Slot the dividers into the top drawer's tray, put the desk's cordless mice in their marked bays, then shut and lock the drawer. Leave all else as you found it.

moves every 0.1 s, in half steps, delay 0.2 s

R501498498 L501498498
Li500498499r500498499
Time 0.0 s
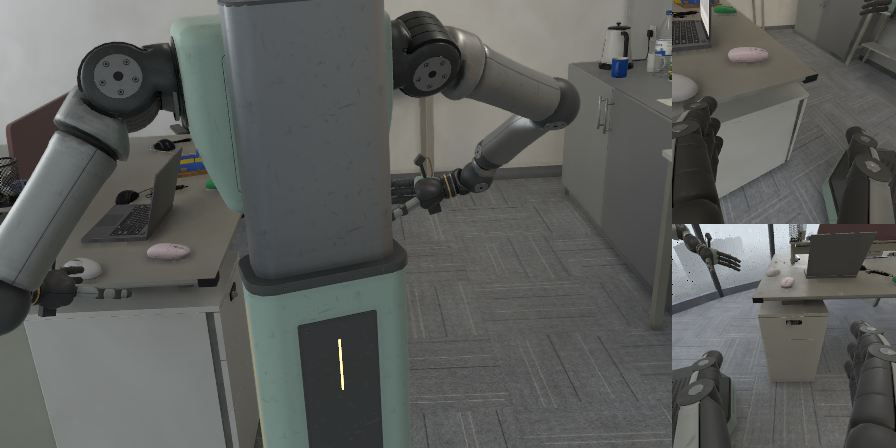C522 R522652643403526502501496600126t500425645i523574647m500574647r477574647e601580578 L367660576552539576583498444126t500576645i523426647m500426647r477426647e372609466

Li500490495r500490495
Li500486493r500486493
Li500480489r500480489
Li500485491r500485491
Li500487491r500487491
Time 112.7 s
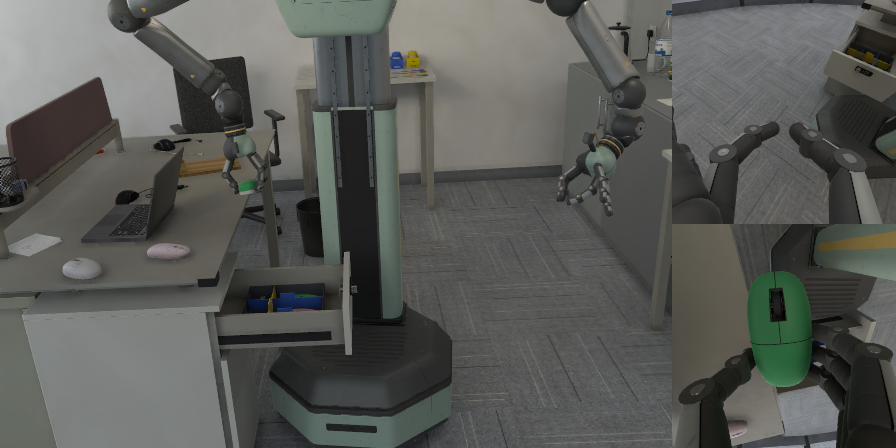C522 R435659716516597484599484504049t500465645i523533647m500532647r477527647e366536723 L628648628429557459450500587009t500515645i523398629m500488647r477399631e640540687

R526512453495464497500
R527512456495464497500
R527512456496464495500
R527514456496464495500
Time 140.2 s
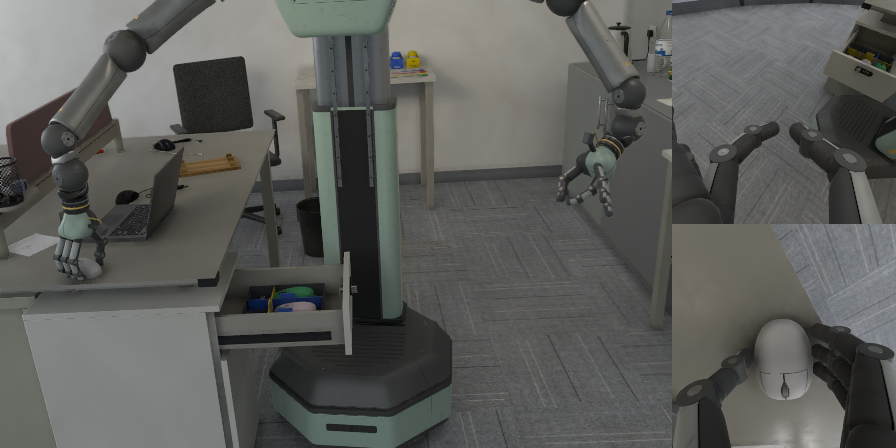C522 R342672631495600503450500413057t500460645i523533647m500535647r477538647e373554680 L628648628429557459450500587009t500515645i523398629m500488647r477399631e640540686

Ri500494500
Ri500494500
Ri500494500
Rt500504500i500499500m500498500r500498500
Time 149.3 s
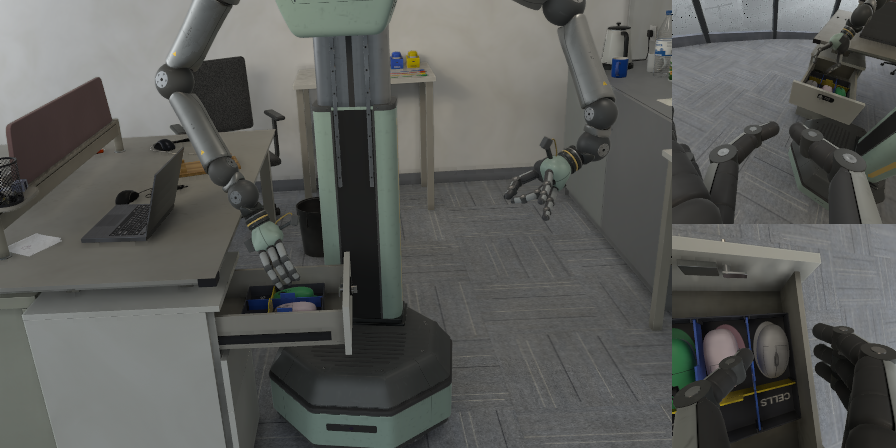C522 R462687637544583465491465407062t500459645i523538647m500539647r477540646e392577705 L593647636410535475471496596009t500515645i523398629m500488647r477399631e637547684

R483400468e449456490 L397500525496520520500
R483398468e453456490 L395500524496520520500
R483400468e458456488 L397498525496518520500
R483400468e462456486 L400498524496518520500
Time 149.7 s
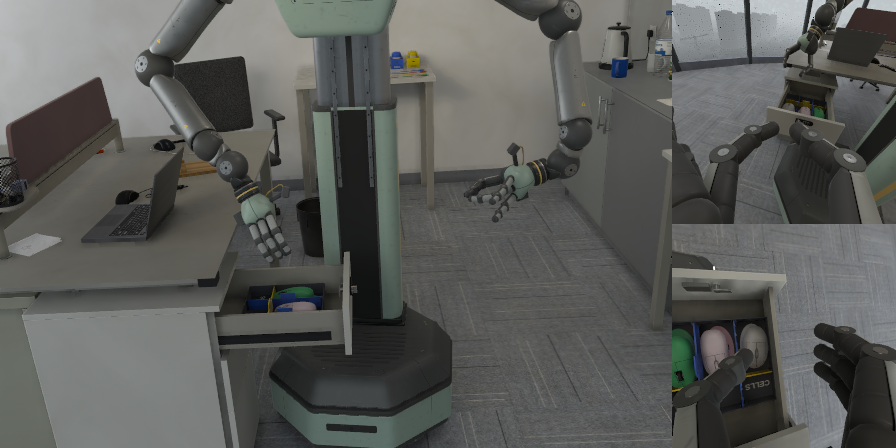C522 R458663629544583466492466406063t500459645i523539646m500539647r477539646e381567703 L567647642402517489488496599009t500515645i523398629m500488647r477399631e633555678

R484400471e464456482 L405500523495518518500
R483400468 L419500519496516516500
R483400468 L434498516497512514500
R484400471 L455498511498508508500
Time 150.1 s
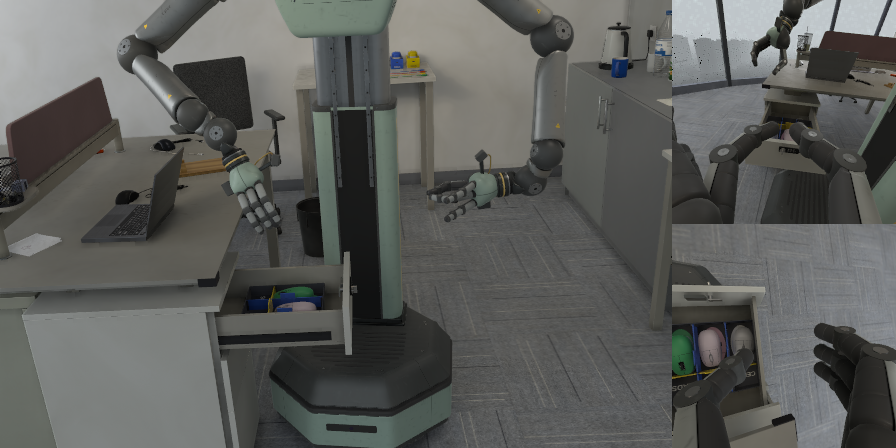C522 R454644622544583465491466406063t500459645i523539646m500539647r477539646e373557699 L549647646400505500500498600009t500515645i523398629m500488647r477399631e626564671

R486404472 L474500510498506503500
R489420475 L488500505
R490438481
R493456487
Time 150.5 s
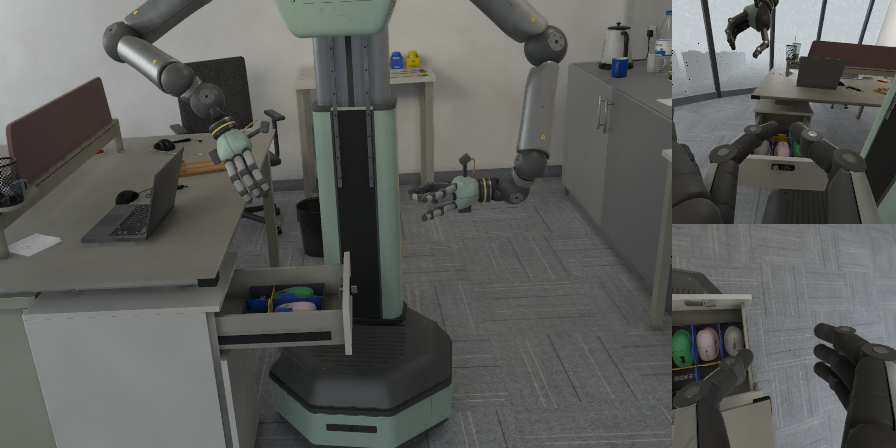C522 R451622615544583465491466406063t500459645i523539646m500539647r477539646e368549694 L542647648400500504504500600009t500515645i523398629m500488647r477399631e623567669

R497472494
hold
R500496500
hold
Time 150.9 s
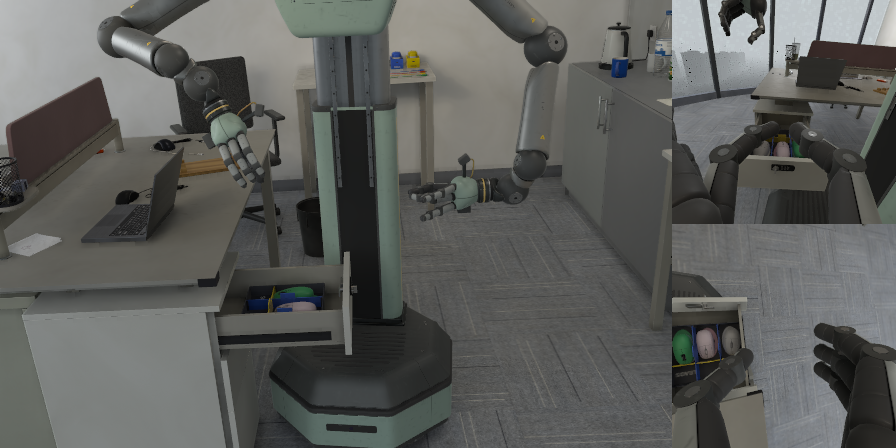C522 R450617614544583466491466406063t500459645i523539646m500539647r477539646e367547692 L542647648400500504504500600009t500515645i523398629m500488647r477399631e623567669

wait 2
R501504503 L501504503
R501512503e498512499 L501512503e500512496
R499522502e498522499 L500522500e502524497
R499530502e498532499 L500530500e503534499
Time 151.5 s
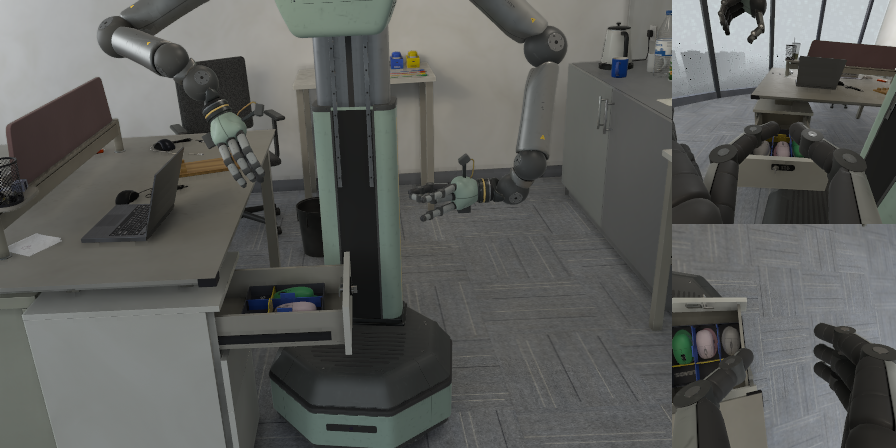C522 R450618614544583466491466406063t500459645i523539646m500539647r477539646e367548692 L542648648400500504504500600009t500515645i523398629m500488647r477399631e623568669

R499538502e500538500 L499538502e499540497
R501546503e502544501 L499546502e494546494
R501548503e502544501 L500548500e492546493
R500542500e500542500 L501542503e497542496
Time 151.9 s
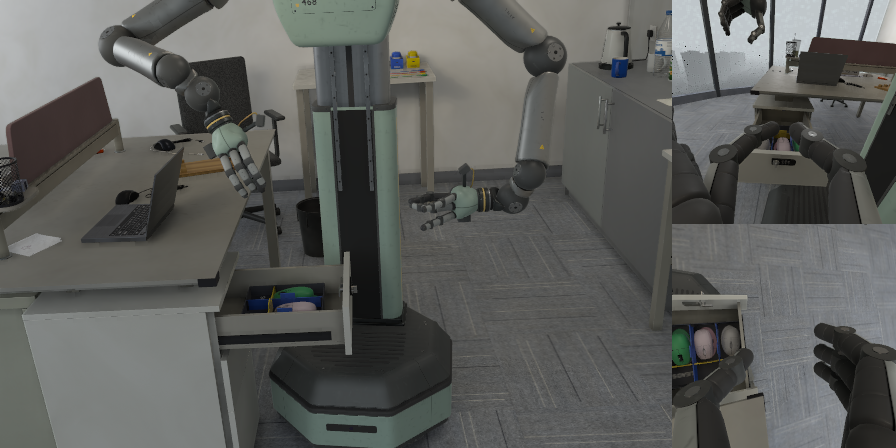C522 R450626614544583466491466406063t500459645i523539646m500539647r477539646e367556692 L542655648400500504504500600009t500515645i523398629m500488647r477399631e623577668

R500536500e500538500 L501536503e501538498
R499534502e500538500 L501534503e501538498
R499534502e498536499 L500534500e503536499
R501536503e498538499 L500536500e501538498
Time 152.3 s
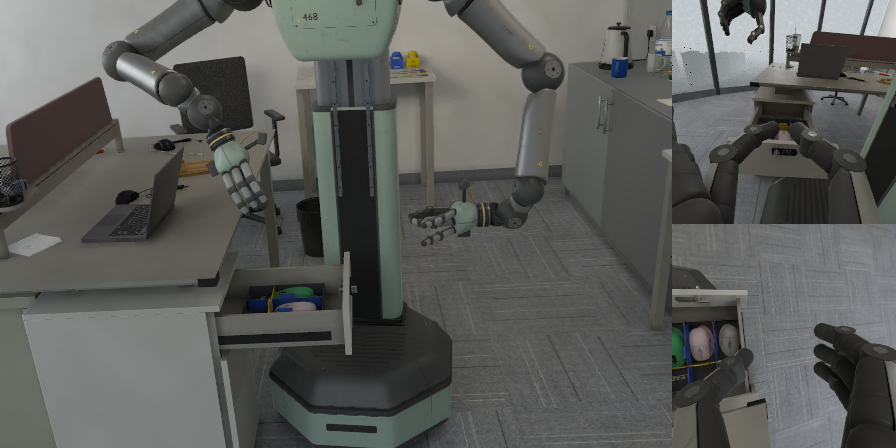C522 R450635614544583466491466406063t500459645i523539646m500539647r477539646e367565693 L542665648400500504504500600009t500515645i523398629m500488647r477399631e622585668

R501538503e500540500 L502538501e500540500
R499536502e500540500 L499536502e500540500
R499534502e498538499 L499536502e500538500
R501538503e500540500 L501538503e499540497
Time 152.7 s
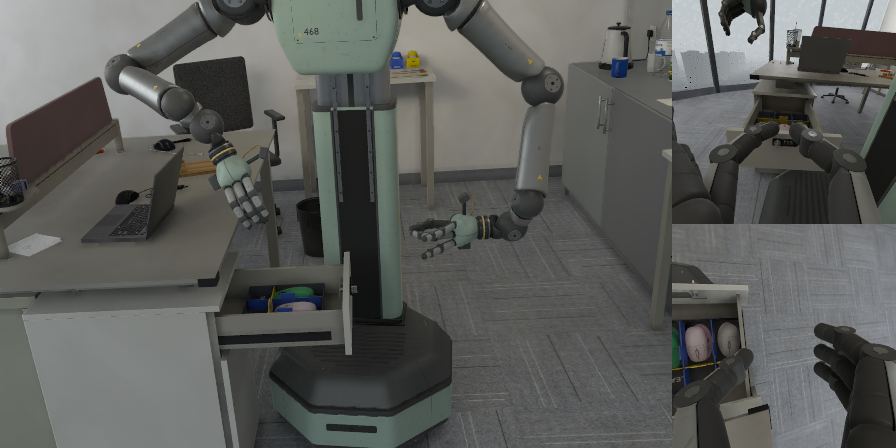C522 R450644614544583466491466406063t500459645i523539646m500539647r477539646e367573693 L542673648400500504504500600009t500515645i523398629m500488647r477399631e622594668

R502540501e501540498 L502538501e499540497
R500536500e501538498 L500536500e499538497
R499536502e500536500 L500536500e499538497
R499534502e500536500 L499536502e501538498
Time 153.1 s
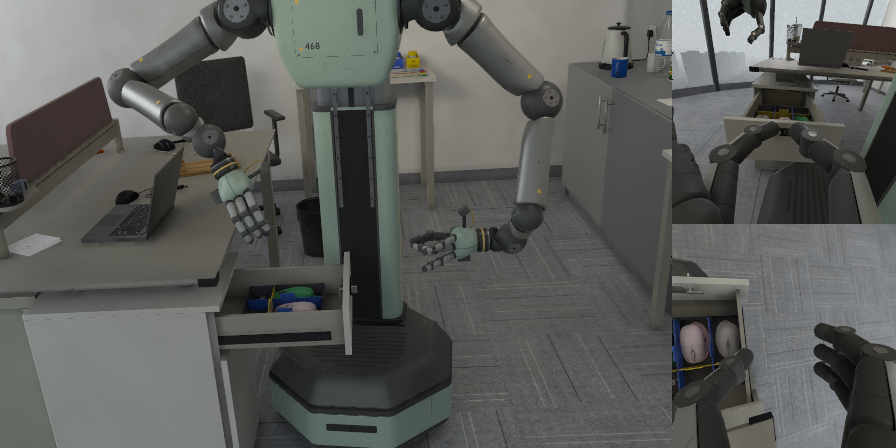C522 R450652614544583466491466406063t500459645i523539646m500539647r477539646e367582693 L542682648400500504504500600009t500515645i523398629m500488647r477399631e622602667

R499534502e498538499 L499534502e502538501
R501536503e500538500 L501536503e502538501
R501536503e500538500 L501536503e503538499
R500534500e499538497 L500534500e501538498
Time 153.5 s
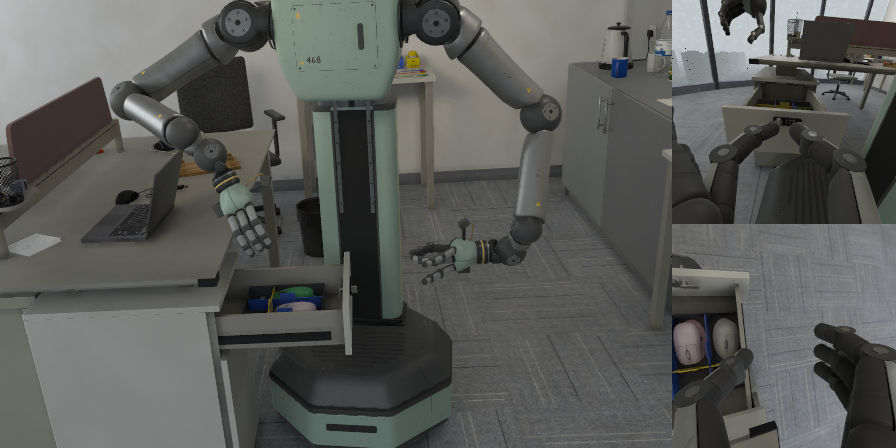C522 R450660614544583466491466406063t500459645i523539646m500539647r477539646e367590693 L542690648400500504504500600009t500515645i523398629m500488647r477399631e622611668

R500534500e499538497 L500536500e501538498
R499538502e500540500 L499538502e501540498
R499538502e500540500 L499538502e500540500
R499540502e500540500 L502540501e498542499
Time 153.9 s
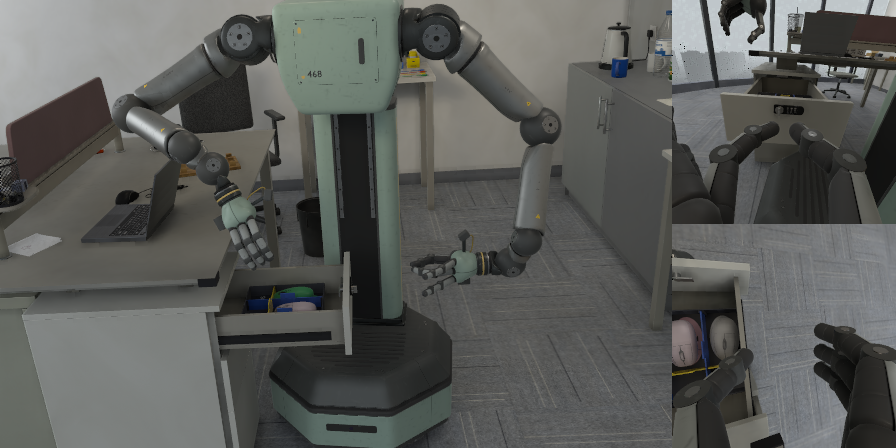C522 R450668614544583466491466406063t500459645i523539646m500539647r477539646e367598693 L542698648400500504504500600009t500515645i523398629m500488647r477399631e622619668

R502538501e500540500 L502538501e501540498
R502532501e499538497 L500532500e503536502
R499524502e497534496 L499524502e508532507
R499516502e497522498 L499516502e507520504
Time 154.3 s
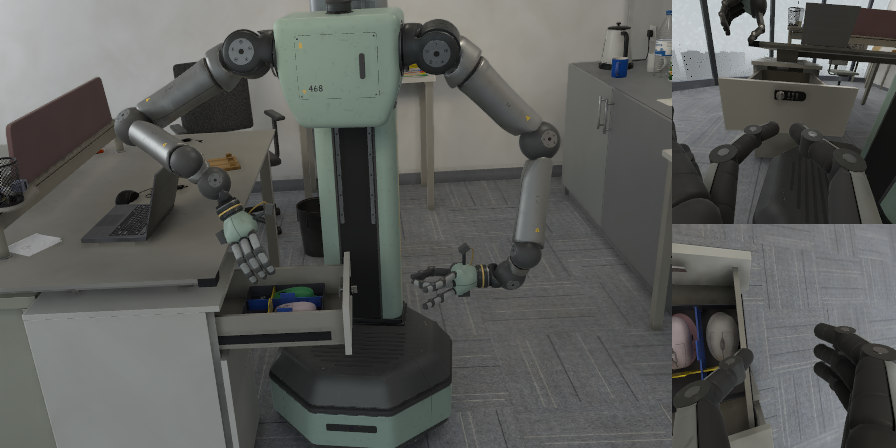C522 R450677614544583466491466406063t500459645i523539646m500539647r477539646e367607692 L542706648400500504504500600009t500515645i523398629m500488647r477399631e623627668

Le503508499
hold
hold
hold
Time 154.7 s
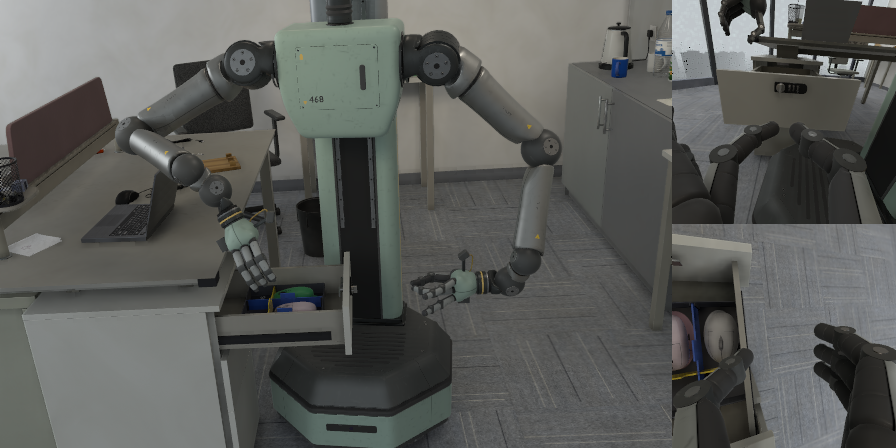C522 R450680614544583466492466406063t500459645i523539646m500539647r477539646e367609692 L542709648400500504504500600009t500515645i523398629m500488647r477399631e624630669

hold
L490500501
L476500503
L452498503
L431498505
